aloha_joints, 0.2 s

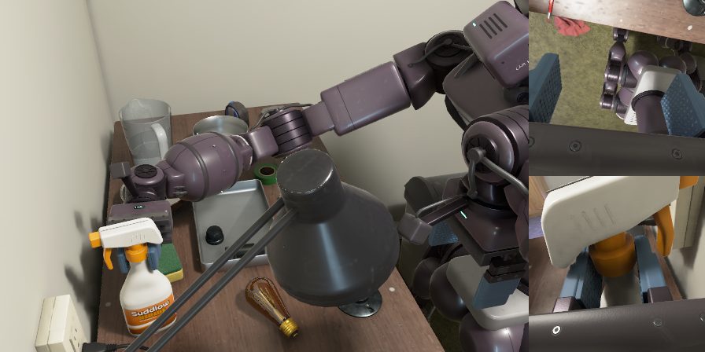R joints 102 29 -36 52 134 -53 99, 909 75 157, 8 100 0, 100 -8 0, 33. L joints 87 95 -13 142 117 -105 77, 502 265 248, 0 0 -100, 0 -100 0, 94. Torso joints 61. Camera 827 612 681, -17 -79 -59, -98 21 0
[1.511, 1.653, -0.219, 2.470, 2.046, -1.836, 1.336, 1.00, 1.779, 0.511, -0.629, 0.910, 2.347, -0.927, 1.729, 0.35, 0.061]

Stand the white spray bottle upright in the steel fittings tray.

[1.511, 1.653, -0.219, 2.470, 2.047, -1.836, 1.336, 1.00, 1.779, 0.511, -0.629, 0.910, 2.346, -0.928, 1.729, 0.01, 0.061]
